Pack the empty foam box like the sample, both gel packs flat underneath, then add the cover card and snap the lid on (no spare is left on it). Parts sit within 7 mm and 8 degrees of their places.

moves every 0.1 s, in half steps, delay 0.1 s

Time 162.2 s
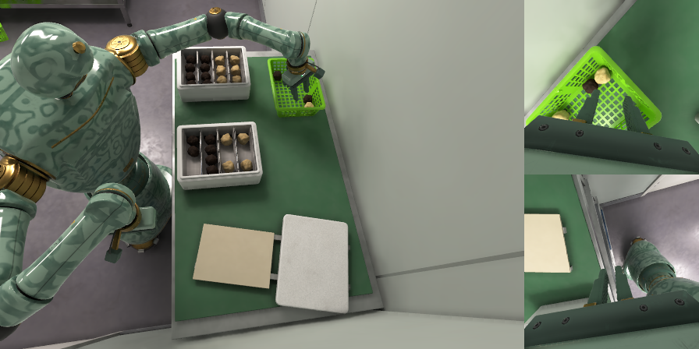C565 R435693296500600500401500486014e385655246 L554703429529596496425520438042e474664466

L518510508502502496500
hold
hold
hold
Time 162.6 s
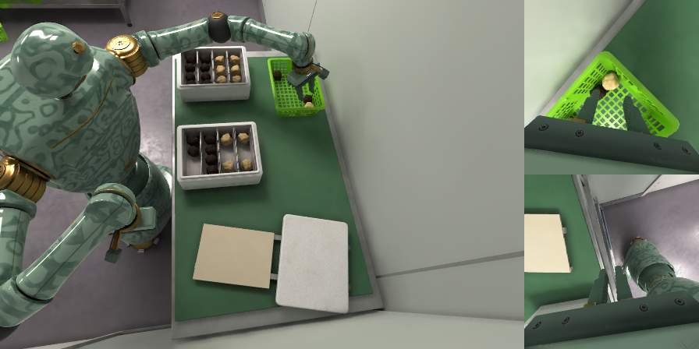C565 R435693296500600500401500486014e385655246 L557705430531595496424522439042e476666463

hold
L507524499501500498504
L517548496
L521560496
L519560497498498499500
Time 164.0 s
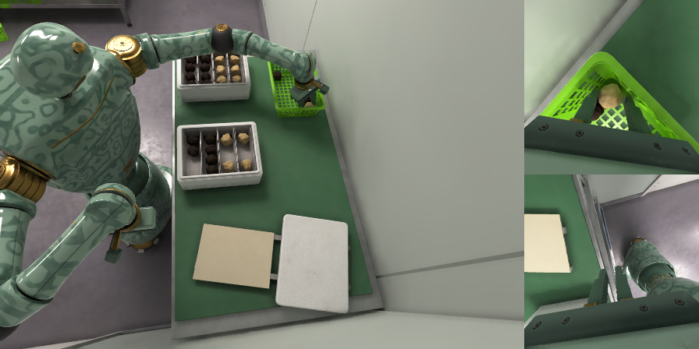C565 R435693296500600500401500486014e385655246 L563722430532595496424522439043e478673458

L498498499500500500497
L497498501
hold
L495482502
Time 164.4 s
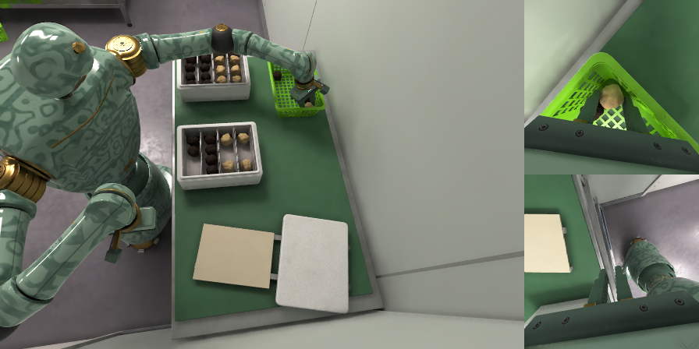C565 R435693296500600500401500486014e385655246 L563722429531595496424522439040e478673458

L486454503e494474515
L478426499500498500500
L477406492500494500500
L467410475500482500500
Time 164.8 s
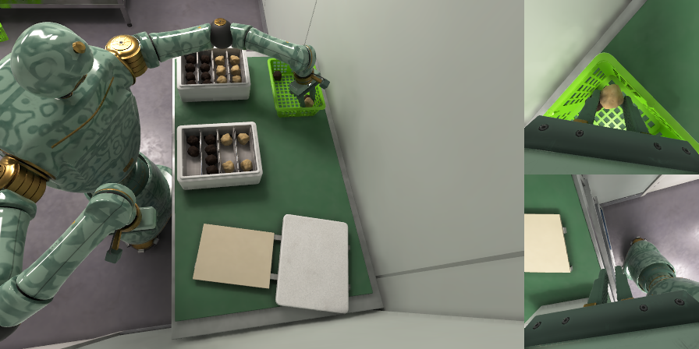C565 R435693296500600500401500486014e385655246 L561713430532595496425522438039e477668461

L447426451499468502500
L429448432499462502500
L419472421502460501500
L415488415501460503500e501466483
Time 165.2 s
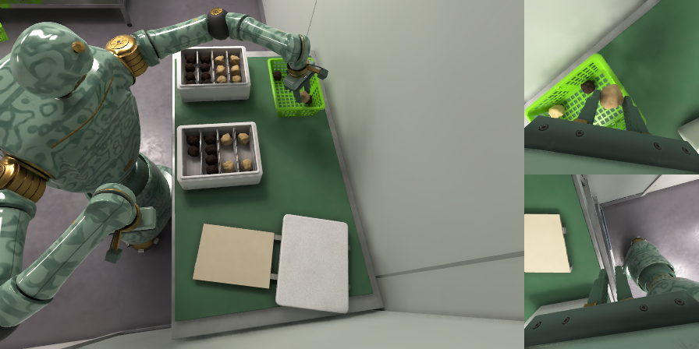C565 R435693296500600500401500486014e385655246 L550697420532595502439522424039e476661462

L413494414499462502500e502460475
L412496416499462502500
L412494416499462502500
L413496414501460503500
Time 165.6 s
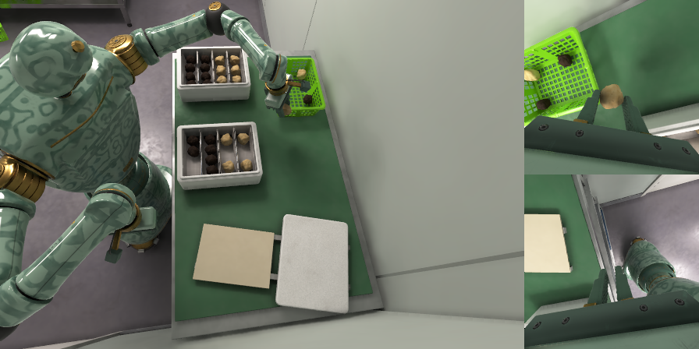C565 R435693296500600500401500486014e385654246 L532695403530595511463523410039e476653457

L413496414501458503500
L410496415499454502500
L409498417499448502500
L422506429499456502500
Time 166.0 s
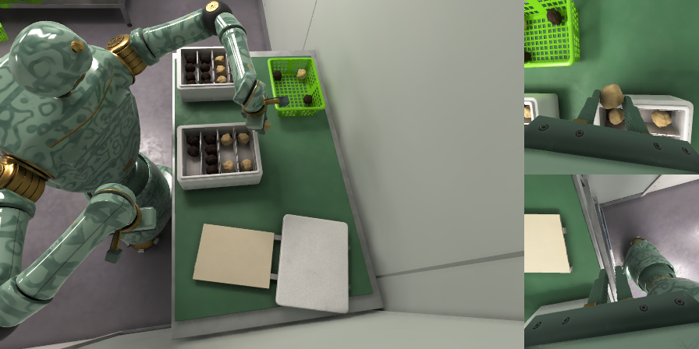C565 R435694296500600500401500486014e385654246 L516694387526595519489523403039e477642442

L444516448499474502500
L467518470499490502500
L486510487
hold
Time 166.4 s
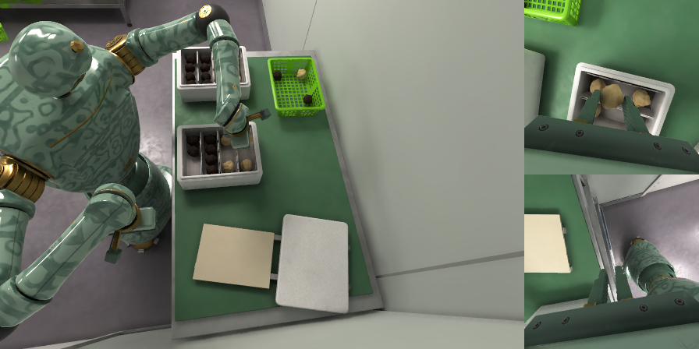C565 R435693296500600500401500486014e385654246 L501697373520595525515523404039e475636430

hold
hold
L494520493
L491538490
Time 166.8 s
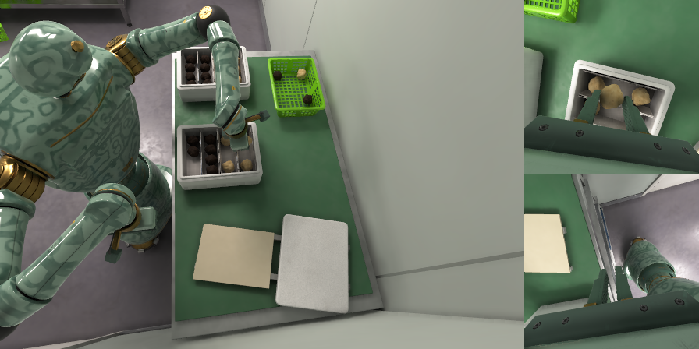C565 R435693296500600500401500486014e385654246 L501698373520595525515522404039e475636429

L496546494
L503542503
L505532509
L503522508
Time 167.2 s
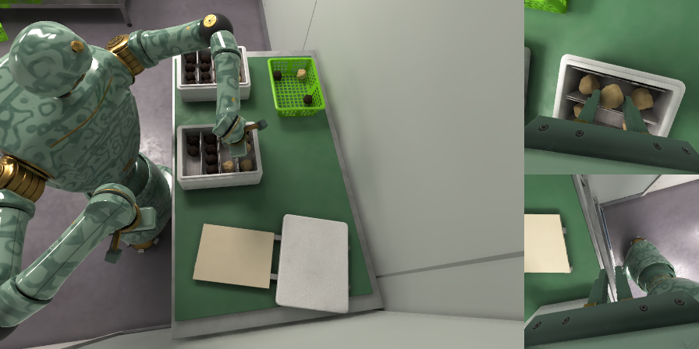C565 R435693296500600500401500486014e385654246 L500707372520595525514523404039e478641428

L500512504
hold
hold
L500498500500500500503
hold
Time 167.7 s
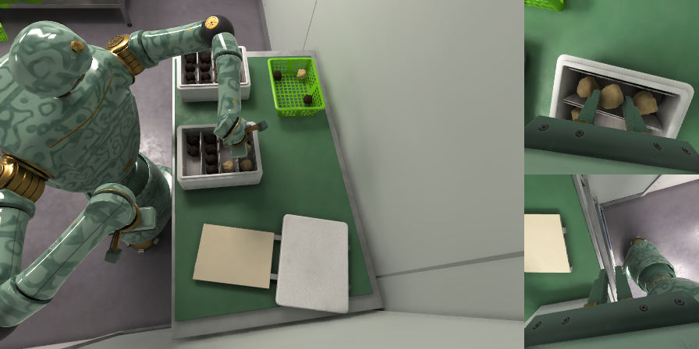C565 R435693296500600500401500486014e385654246 L501710373520595525514522404039e478643429

L498494499
L495470496
L496446498498500499500
L521448531494498499500
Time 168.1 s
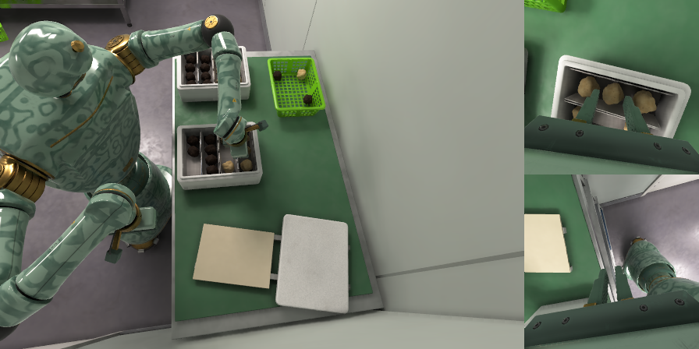C565 R435693296500600500401500486014e385654246 L501707372519595525514522404042e478641429

L551466568488496497500
L570484589484496497500e499530602
L572494595484496497500e496540599
L571500594484494497500e491542592
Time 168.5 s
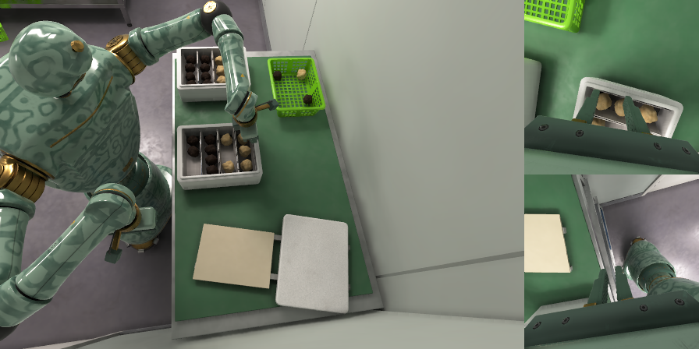C565 R435693296500600500401500486014e385655246 L510699384520596517517514402042e477641443

L569498591485494495500
L571498594485494495500
L571500594485496495500
L573500593485496495500
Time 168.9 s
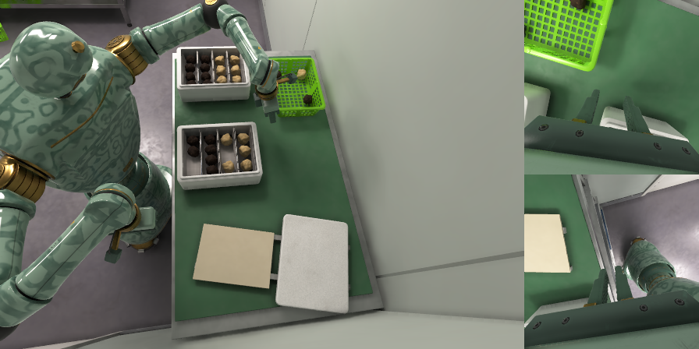C565 R435693296500600500401500486014e385655246 L525699404522597506521502402042e474650461

L571500592486496496500
L571498592487496494500
L571498592485494494500
L572504590483494495500
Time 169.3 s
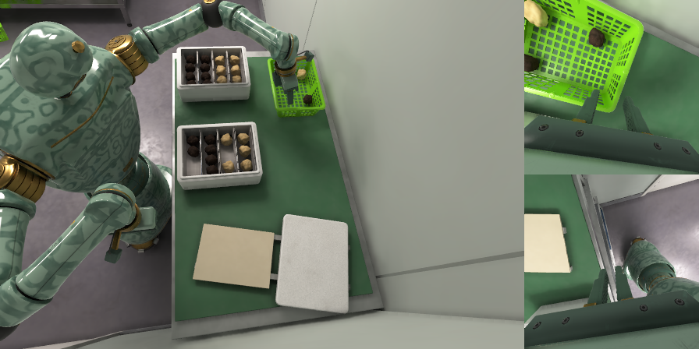C565 R435693296500600500401500486014e385655246 L541699424524597496523490403042e471657470

L571510583483494495500
L557520560487496494500
L540528533
L520518513
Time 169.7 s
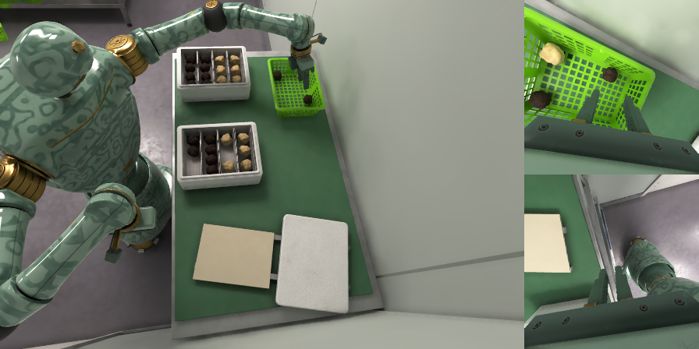C565 R435693296500600500401500486014e385655246 L556702442527595485526478406042e472661469

hold
L499498497
hold
hold
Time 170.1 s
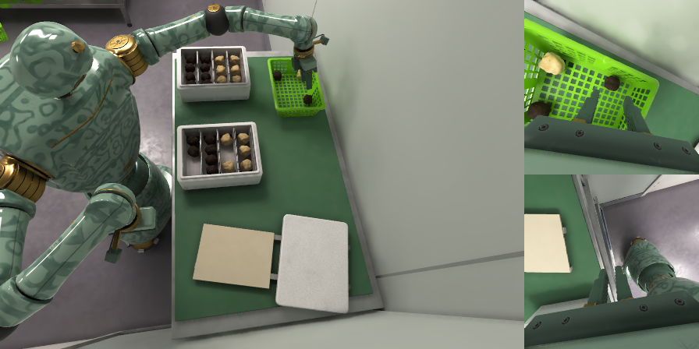C565 R435693296500600500401500486014e385655246 L558705443528595485526478406042e473662467

hold
hold
L499498497
hold
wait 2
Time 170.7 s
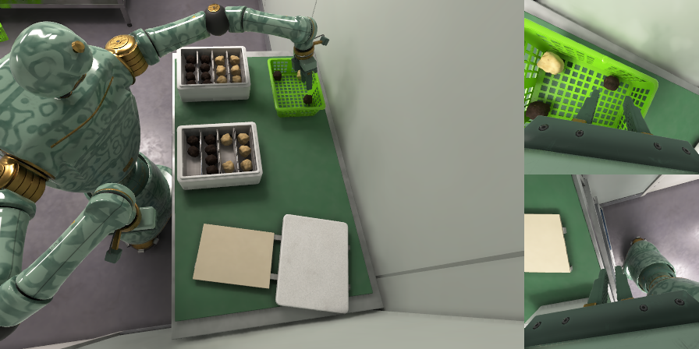C565 R435693296500600500401500486014e385655246 L559705443528595485526478406042e473662467

L506526496500500500506
L515552491
L519564491
L517562490
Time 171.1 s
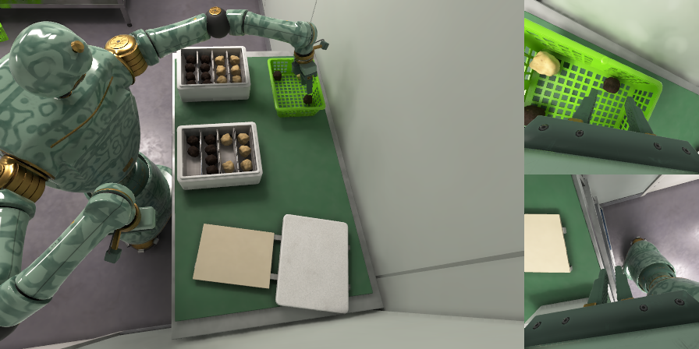C565 R435693296500600500401500486014e385655246 L560710442527595485526478406048e474665466

L512548492
L509532495
L505514498
hold
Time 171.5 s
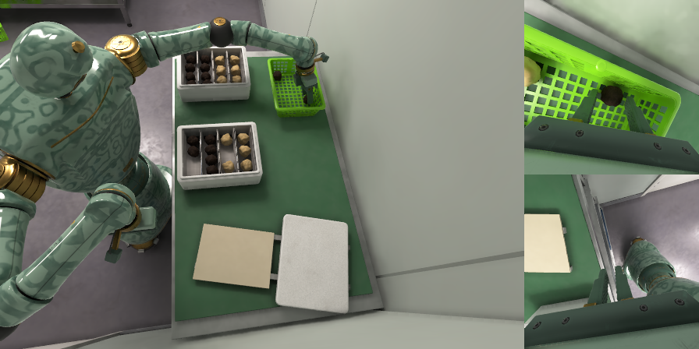C565 R435693296500600500401500486014e385655246 L563721440527595485526478406048e477669461

hold
hold
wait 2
L497500501
Le498492504
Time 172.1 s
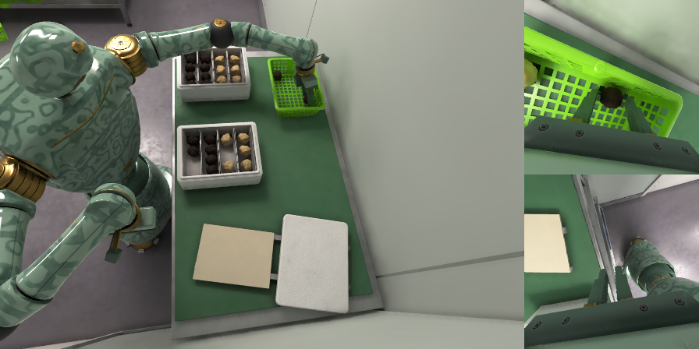C565 R435693296500600500401500486014e385655246 L564722440528595485526478406048e477670461

L499498502
hold
hold
L497500501500500500497
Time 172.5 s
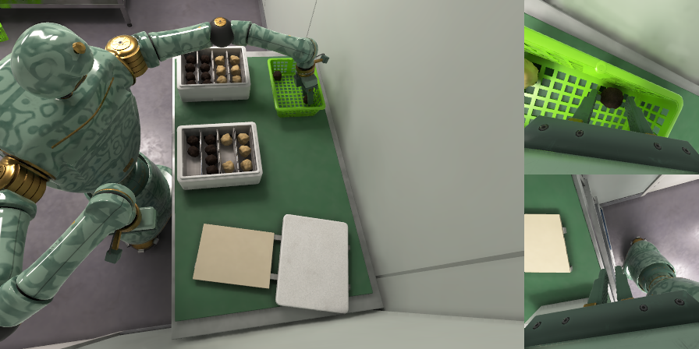C565 R435693296500600500401500486014e385655246 L564722440528595485526478406048e477669461

L497500501500500500496
hold
L500498500500500500497
hold
